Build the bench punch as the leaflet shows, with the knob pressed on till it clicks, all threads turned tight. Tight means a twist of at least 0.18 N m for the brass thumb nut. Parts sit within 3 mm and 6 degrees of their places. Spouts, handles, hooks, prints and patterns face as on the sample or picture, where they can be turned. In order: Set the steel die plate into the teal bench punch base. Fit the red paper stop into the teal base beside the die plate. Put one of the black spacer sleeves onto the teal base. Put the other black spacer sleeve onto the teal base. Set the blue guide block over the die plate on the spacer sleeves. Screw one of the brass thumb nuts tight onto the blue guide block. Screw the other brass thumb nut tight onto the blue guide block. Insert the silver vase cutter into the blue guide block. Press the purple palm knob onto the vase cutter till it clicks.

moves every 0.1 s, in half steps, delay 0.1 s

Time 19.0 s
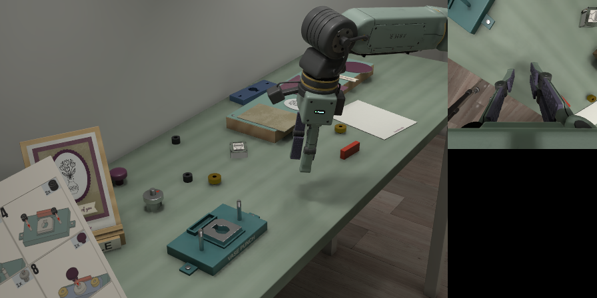C530 R532645502487599509494490599030e621603533

R558490596506460491500e583480481
R556490585505462489500e571472480
R554488575502462489500
R551488562498460489500
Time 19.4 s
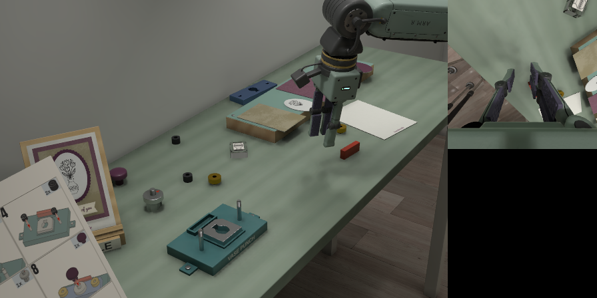C530 R544643522490599510467487593030e638601529

R549488552495460489500e539478483
R547488546493462490500e532470483
R544490541493466490500e523476487
R535498535493470490500e513482491
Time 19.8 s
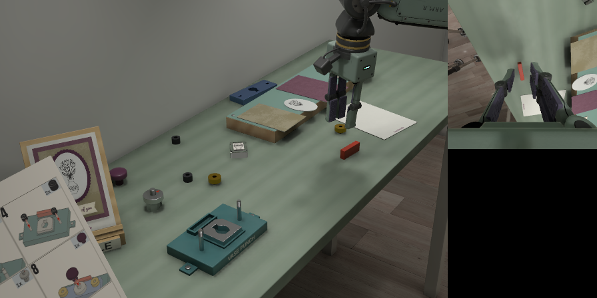C530 R556640534496600504439494579030e647597525

R524506525496478493500e509478492
R517512515497486495500e510486493
R509514506e505494497
R500516500500498500500e500502500
